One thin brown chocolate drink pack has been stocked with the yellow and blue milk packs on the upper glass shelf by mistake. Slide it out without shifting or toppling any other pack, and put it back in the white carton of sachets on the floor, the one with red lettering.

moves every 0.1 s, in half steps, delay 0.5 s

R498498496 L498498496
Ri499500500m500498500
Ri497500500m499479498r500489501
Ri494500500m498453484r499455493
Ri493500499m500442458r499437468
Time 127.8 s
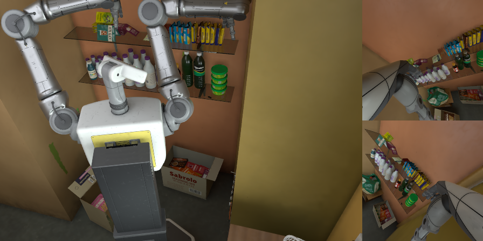C543 R546655559500600500492500600104t509490633i525612635m507613635r489613631e468620531 L424642572500600500508500400104t509510633i525388635m506387635r489387631e346616512

R498498498m501459454r500447443
Rm502483467r500476450
Rr501495477
Rm500499493r502499493
Rr501501497
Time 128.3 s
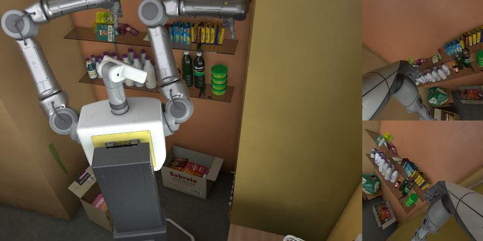C543 R546655559500600500492500600094t509490633i522612635m505588632r488595632e468620531 L424642572500600500508500400104t509510633i525388635m506387635r489387631e346616512

Rm500500497
Re503514518
Re509532543
Re514544559
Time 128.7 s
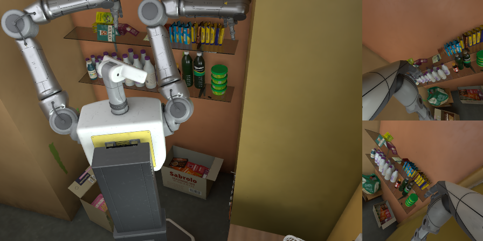C543 R546655559500600500492500600074t509490633i517612634m507547585r488543575e468620531 L424642572500600500508500400104t509510633i525388635m506387635r489387631e346616512

R500500498e519548562
R498502502t501504501i500492502e516542549 L496500500
R495504510504502500500t501508501i499489502e497520518 L486498499
R491508519508504499500t502510500i500487501e477500492 L474498500
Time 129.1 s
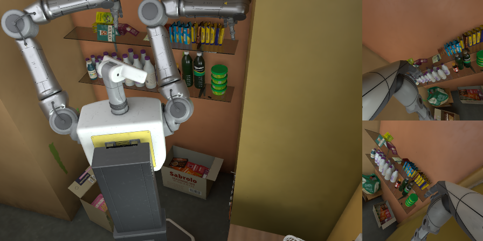C543 R546655559500600500492500600074t509490633i517612634m507547581r489544572e468621532 L424642572500600500508500400104t509510633i525388635m506387635r489387631e346616512

R481512535510508499500t502510500i500489500e464504493 L460498505
R474514552512510497500t502510500i500490500e459526511 L447498510
R469522570516512495500t502510500i500496500e459560539 L439500515
R468530582520512496500t502510500i500496500e460586557 L438500519
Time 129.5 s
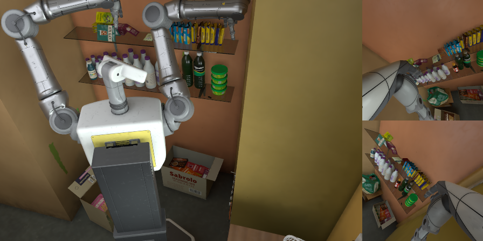C543 R546656560500600500492500600072t509491633i517611634m507547581r489544572e471630544 L424643572500600500508500400104t509510633i525388635m506387635r489387631e346616512

R469534586522514496500t501504500i500496500e461600559 L446500518
R472532584522514498500t500499500i500500499e462606553 L459498511
R472532582522514498500t500511499i500489499m500500498r500500498e466618552 L472496502
R470532580522514496500t500501500i500498500m500500499r500499500e469624544 L484496497
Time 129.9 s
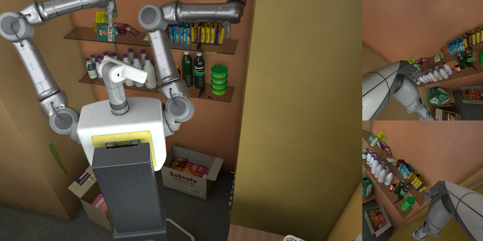C543 R543658568501600507497493600051t511504634i516594636m507547581r489544572e465632544 L416642574500600500508500400104t509510633i525388635m506387635r489387631e340618511

R470532582522514496500t500506500i500492500r500499500e477636540
R469532586522514496500t500496500i500504500m500500501r500500501e485646535
R469534588522514496500e496646526
R469534588522514498500e499646518
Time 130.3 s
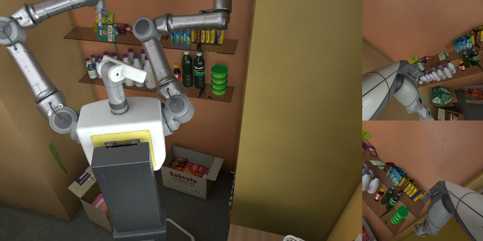C543 R536665588506597522507478597041t512511634i516590635m507547581r489544572e456652555 L404643578500600500508500400104t509510633i525388635m506387635r489387631e333622510

R469534586524514496500e506640506
R470532584524514496500e514638499
R470530582522512496500e523630494
R472528576520512498500e535614493
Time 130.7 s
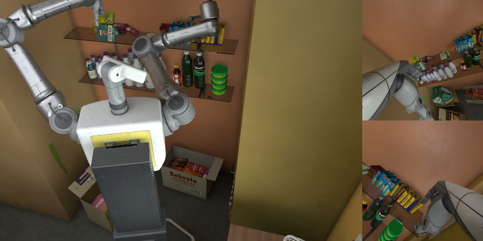C543 R530672607512593536516463591033t513516634i516584635m507547580r489543571e451680564 L402642578500600500508500400104t509510633i525388635m506387635r489387631e331622509

R477526562518510497500e535594491
R482520549514506497500e533574490
R487512533510504499500e527546494
R495506518506504498500e516530495
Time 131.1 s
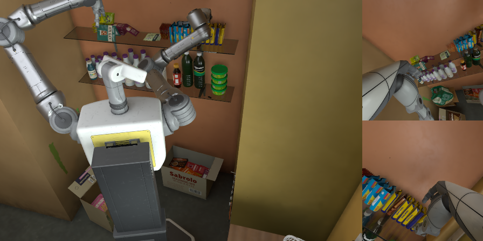C543 R523679627519585548525448582038t512513634i516588635m507547580r489544571e452710566 L402643579500600500508500400104t509510633i525388635m506387635r489387631e331622509

R498502506504502498500
hold
hold
hold
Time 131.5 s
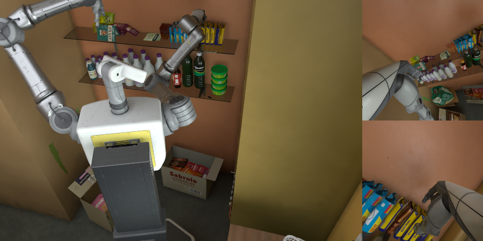C543 R518684642525579556529438573038t512513634i516588635m507547580r489544571e459729564 L402642579500600500508500400104t509510633i525388635m506387635r489387631e331622509

hold
hold
R502496496 L500498494
R502494494
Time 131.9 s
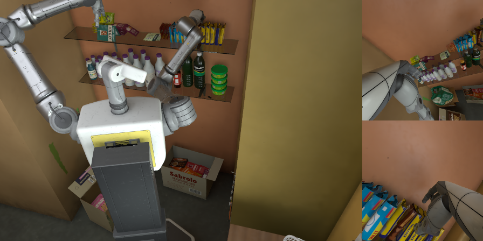C543 R517685645527577558530436571038t512513634i516588635m507547580r489544571e461733563 L402642578500600500508500400104t509510633i525388635m506387635r489387631e331622509

hold
R500498496
L502498496
hold
R502504502
R503510508e518514501
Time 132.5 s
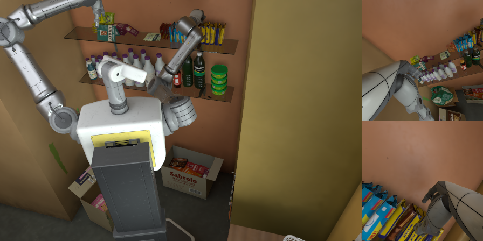C543 R517685645527577558530436571038t512513634i516588635m507547580r489544571e461733564 L402642578500600500508500400104t509510633i525388635m506387635r489387631e331622509

R505514514e528520502
R505516516e526520500
R507518517e524516500
R505518516e524520498
R505518516e520514500
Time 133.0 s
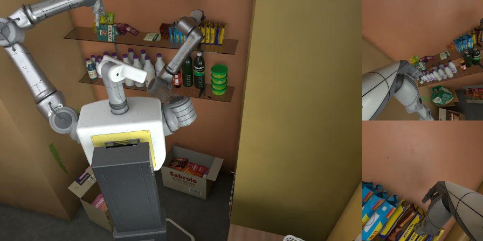C543 R517686646527577558530436571038t512513634i516588635m507547580r489544571e461733563 L402642578500600500508500400104t509510633i525388635m506387635r489387631e331622509

R505516516t500501500i500499500e512510499
R503514514t501504500i500496500
R503512512t501508500i500492500
R502508506t502510500i500490500
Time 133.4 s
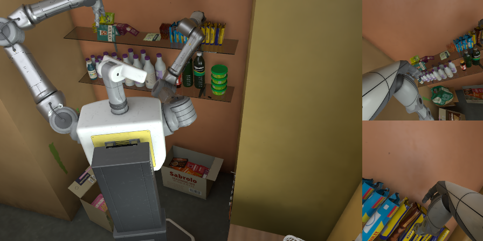C543 R518690650527577558530436571038t512513634i516588635m507547580r489544571e466737564 L402642578500600500508500400104t509510633i525388635m506387635r489387631e331622509

Ri500489500
R500500498t501507500i500489500
Rt501507500i500489500
Rt501509501i500499500
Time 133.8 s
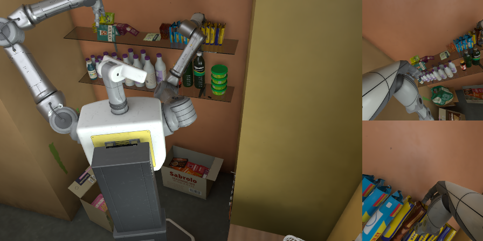C543 R519694654527577558530436571035t513516634i516586635m507547580r489544571e469740563 L402642578500600500508500400104t509510633i525388635m506387635r489387631e331622509

Rt500502500i501494499
Rt501507498i502488497m500500497r500500497
Rt500507498i501486498
Rt501507498m500500496r500500497
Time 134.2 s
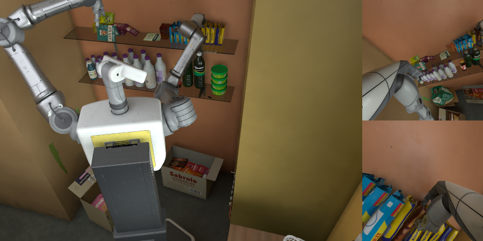C543 R519695655527577559530436570023t514523634i516577636m507547580r489544571e469740563 L402642578500600500508500400104t509510633i525388635m506387635r489387631e331622509

Rm500500497r500500497
Rt500507499m500500497r500500497
Rt500507499m500500497r500500497
R496494496t500507499m500500497r500501497
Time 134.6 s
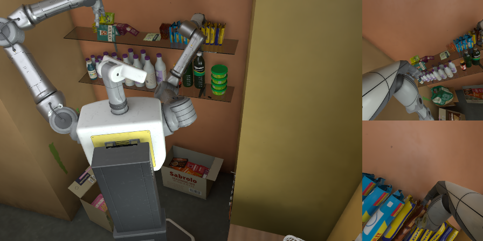C543 R519695655527577558530436571018t515526634i517573635m507547578r489544570e469740563 L402642578500600500508500400104t509510633i525388635m506387635r489387631e331622509

R493490491t500507499i501492498m500500497r500501497e510502501
R489490487t500507499m500501497e510504501
R489490483r500501498
R490492477t501508498e504506498
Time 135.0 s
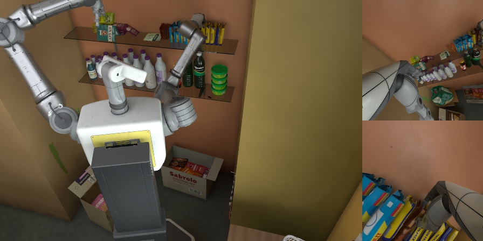C543 R519695655527577558530436570016t515527634i516571635m507547574r489544566e469740563 L402642578500600500508500400104t509510633i525388635m506387635r489387631e331622509

R490494469t501508498e508512497
R492496467t501508498
R492496469t500507499e504512494
R492498469t500507499e508512495
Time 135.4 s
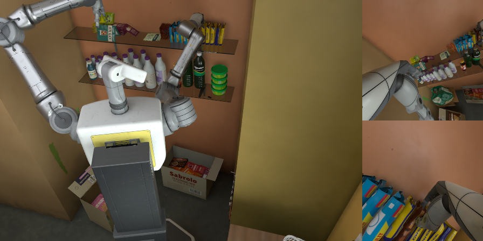C543 R517693653527577558530436571016t515527634i516570635m507548570r489545563e470741563 L402642578500600500508500400104t509510633i525388635m506387635r489387631e331622509

R494500471t500507499e502512494
R496502476e502512494
R496502480t500507499i501493499e510512497
R497502486t500505499i501496499m500500501r500500501e510510497
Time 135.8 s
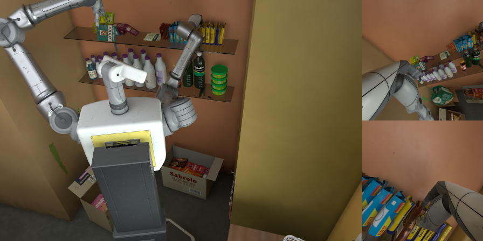C543 R515693647527576559530436570015t515528634i516569635m507548570r489545562e470743562 L402642578500600500508500400104t509510633i525388635m506387635r489387631e331622509

Rt499498500i500505500m500500502r500499505
Rt499492500i500512500m500499508r500498509
Rt499491500i500513500m500499505
Ri500511500m500500503r500499505
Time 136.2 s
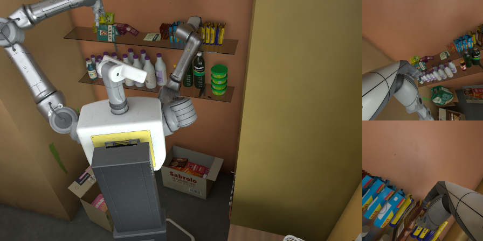C543 R514693642527576559530436570014t515528634i516569635m507548570r489545562e471746561 L402642578500600500508500400104t509510633i525388635m506387635r489387631e331622509

Ri500504500m500500504
Rt500499500
hold
hold
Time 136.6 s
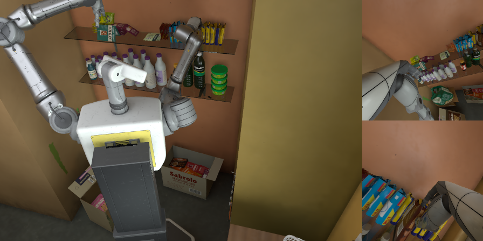C543 R514694641527577558530436570020t514525634i516574635m507547573r489544567e472748560 L402642578500600500508500400104t509510633i525388635m506387635r489387631e331622509

hold
hold
hold
hold
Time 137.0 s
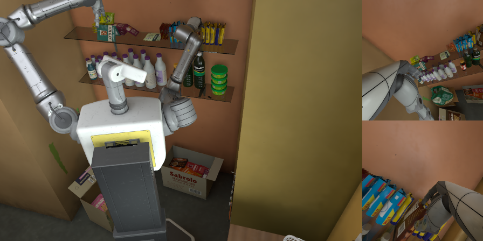C543 R514694641527577558530436571031t513518634i517584635m507547579r489543572e472748560 L402642578500600500508500400104t509510633i525388635m506387635r489387631e331622509

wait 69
R502496494498496498500
R503496492496490496500
R503496492494486496500
R503494490492482493500
R505492488493476489500e489476511
R507492486491472487500e441448514
R501492488489472487500e423426514
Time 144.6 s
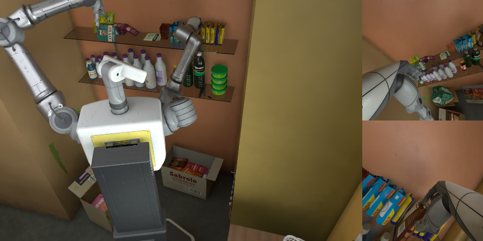C543 R514693641527577558529436571031t513518634i517583635m507547580r489543572e473747560 L402642578500600500508500400104t509510633i525388635m506387635r489387631e331622509

R497494490487470487500e437422513
R499496492487470485500e463430513
R502498494489470485500e489440515
R506498496489470487500e501454514
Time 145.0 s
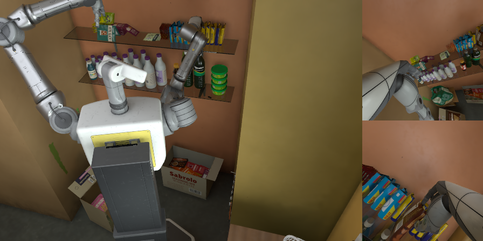C543 R515693639523578558515438577031t513518634i517583635m507547580r489543572e474745562 L402642578500600500508500400104t509510633i525388635m506387635r489387631e331622509

R506498498487472487500e513458515
R504500500487470487500
R502500500489470485500e529472514
R502500498489470485500e519466511
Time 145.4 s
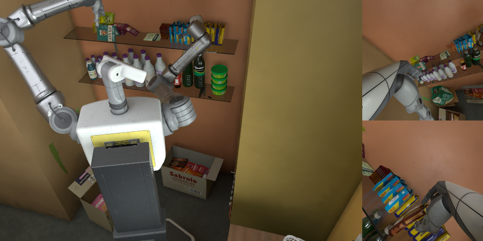C543 R514692638518581556490445583031t513518634i517583635m507547580r489543572e461729565 L402642578500600500508500400104t509510633i525388635m506387635r489387631e331622509

R500498498487470487500e517458511
R500500500487470487500e515460509
R502502502489470487500e519460509
R502502504489470487500e517462507
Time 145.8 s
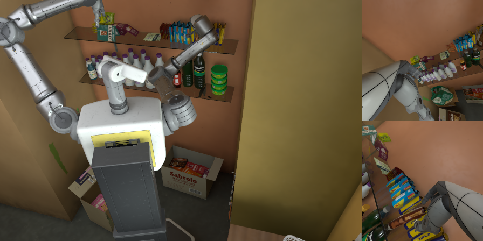C543 R515692638514584552465455582031t513518634i517583635m507547580r489543572e464720569 L402642578500600500508500400104t509510633i525388635m506387635r489387631e331622509

R502504506489472487500e504442506
R501506508489472487500e492426501 Le503502508
R499504508489470487500e494422498
R500504506489472485500e504436498
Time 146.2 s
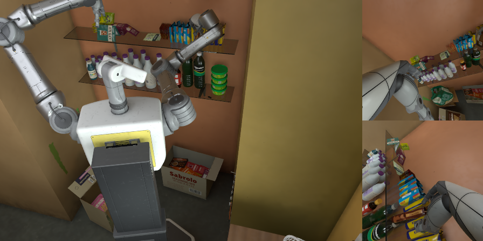C543 R515693638512587547442467575031t513518634i517583635m507547580r489543572e468711571 L402642578500600500508500400104t509510633i525388635m506387635r489387631e331622509

R500504506489474485500t501502500i500499500e512450499
R502504506491478489500t501505500i500495500e514462499
R500506504493482491500t501505500e512474499
R500502502496488494500t501505500i500495500 L500498498
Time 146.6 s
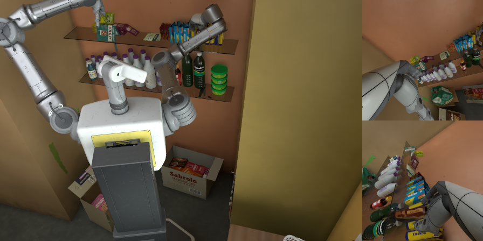C543 R516695640510590543424480562031t513518634i517583635m507547580r489543572e469699572 L402642578500600500508500400104t509510633i525388635m506387635r489387631e331622509

R500500500498492496500t501504500i500496500
Rt501504500i500496500
Rt501504500i500496500
Rt501504500i500495500
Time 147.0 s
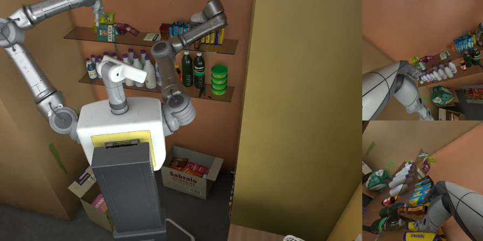C543 R516697642511592537412492546028t514520634i517582635m507547580r489543572e471687572 L402642578500600500508500400104t509510633i525388635m506387635r489387631e331622509

Rt501504500i500495500
Rt501504500i500495500
Rt501504500i500495500
Rt501504500i500495500
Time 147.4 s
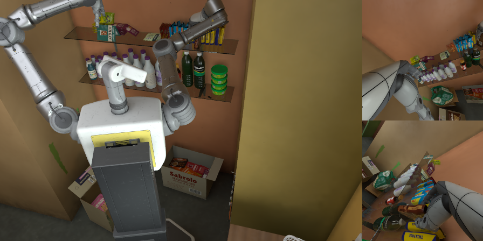C543 R516697643512593536408496540021t514525634i517577635m507547580r489543572e472685572 L402642578500600500508500400104t509510633i525388635m506387635r489387631e331622509

Rt501504500i500495500
Rt501504500i500495500
Rt501505500i501494500
Rt501506500i501493500
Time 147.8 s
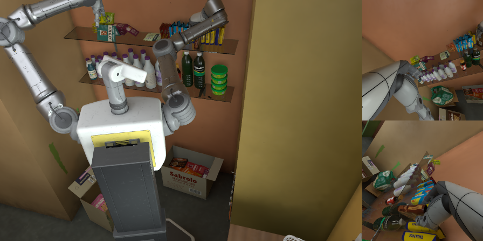C543 R516697643512593536408496540013t515530634i517571635m507547580r489543572e472685572 L402642578500600500508500400104t509510633i525388635m506387635r489387631e331622509

Ri501492499
Rt501507500i501491499
Rt501508499i501491498
Rt501508499i501490498
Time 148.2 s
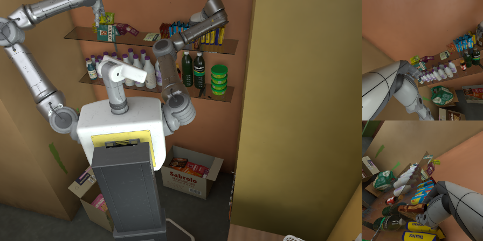C543 R516697643512593536408496540007t516534635i517566636m507547580r489543572e472685572 L402642578500600500508500400104t509510633i525388635m506387635r489387631e331622509

R500500498t501507498
Rt501511496i502488496m500500498r500501497
R498500498t501513496i502486496m500500496r500500497
Rt501513496r500500497
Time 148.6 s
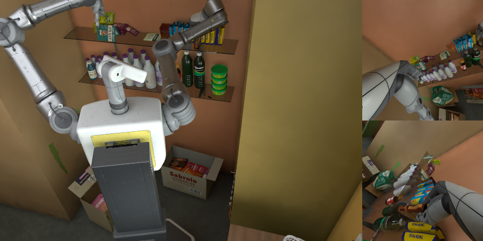C543 R516697643512593536408496540002t516536635i517562637m507547580r489543572e472685572 L402642578500600500508500400104t509510633i525388635m506387635r489387631e331622509

Rt501512497m500500497r500500497
Rt501512496m500500497r500500497
Rt501512496m500500497r500500497
Rt501512496m500500497r500501497
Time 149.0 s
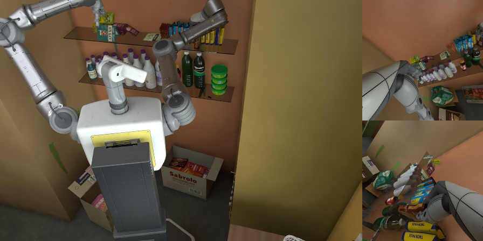C543 R516697643512593536408496540000t516539635i517558636m507547579r489543571e472685572 L402642578500600500508500400104t509510633i525388635m506387635r489387631e331622509

Rt501512496m500500497r500501497
R498498494t501512497m500500497r500501497e496492498
R495492488t501512497m500500497r500501497e488484495
R490486479t501512497m500501498e481478493
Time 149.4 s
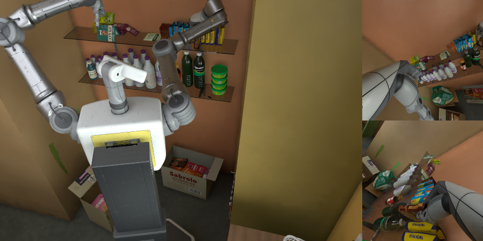C543 R515698643512593536408496540000t517540635i518557636m507547575r489544567e472686572 L402642578500600500508500400104t509510633i525388635m506387635r489387631e331622509

R488486473t501512496m500501498r500501498e477472490
R488486467t501512496m500501499r500501499e475468488
R487488459t501512496m500501499e465468483
R488492453t501512496e463466481
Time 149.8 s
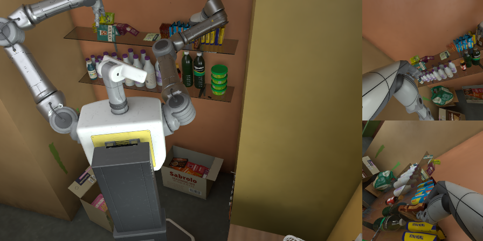C543 R515698643512593536408496540000t517540635i518557636m507547571r489545563e472685571 L402642578500600500508500400104t509510633i525388635m506387635r489387631e331622509

R496492450t501512496e473462482
R508492446t501512496e483460483
R526494442t501512496e499456486
R545496435t501512496e513448487
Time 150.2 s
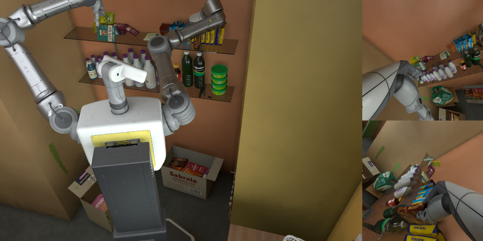C543 R513695638511592537408496540000t517540635i518557636m507548568r489546560e466679569 L402642578500600500508500400104t509510633i525388635m506387635r489387631e331622509

R560496428t501512496e527432482
R564496427t501512496e536418475
R562496428t502512497e543410467
R555494432t502512497e545414463
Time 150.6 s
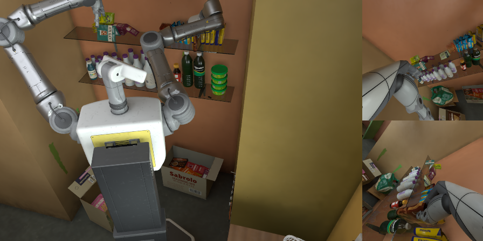C543 R513694628512592537408496540000t517539635i518556636m507549568r489546560e459671565 L402642578500600500508500400104t509510633i525388635m506387635r489387631e331622509

R544494443t502512497e541432467
R533496456t502512496e534452474
R522498472t502512496e525468482
R513498483t502512496e517482487
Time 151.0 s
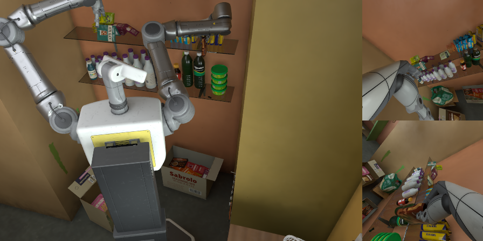C543 R524694613511592537408495540000t517539635i518556636m507549568r489546560e463656560 L402642578500600500508500400104t509510633i525388635m506387635r489387631e331622509

R505496490t502512496e508492495
Rt502512496
R498496496t502512496
Rt502512497
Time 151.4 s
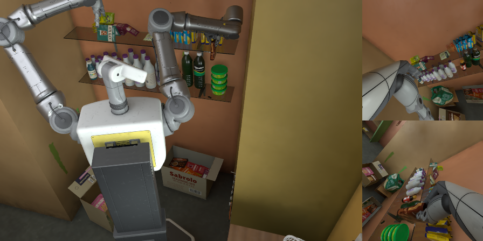C543 R534694601511592537408495540000t517539635i518556636m507549568r489546560e472639552 L402642578500600500508500400104t509510633i525388635m506387635r489387631e331622509

Rt502512497
Rt502512497
Rt502513496
R498496496t502513496
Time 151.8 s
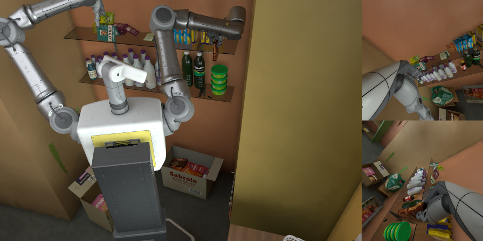C543 R536694599511592536408496540000t517539635i518556636m507549568r489546560e474636550 L402642578500600500508500400104t509510633i525388635m506387635r489387631e331622509

Rt502513496
Rt502512496
Rt502512496
Rt502512496
